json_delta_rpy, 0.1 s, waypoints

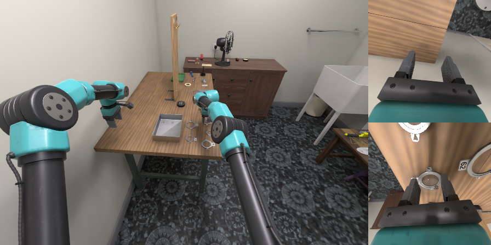R 874 -248 31, 10 0 -99, 2 100 0, 47. L 741 300 166, 1 0 -100, -98 18 -1, 60. Camera 55 -8 692, 77 -7 -63, -10 -100 0

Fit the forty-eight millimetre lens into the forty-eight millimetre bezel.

{"right": {"position": {"x": -0.1, "y": 0.2, "z": -11.0}, "rotation": {"roll": 0.0, "pitch": 0.1, "yaw": 0.0}, "grip": 0.46}, "left": {"position": {"x": 0.1, "y": -0.3, "z": 0.3}, "rotation": {"roll": 0.0, "pitch": 0.0, "yaw": 0.5}}}
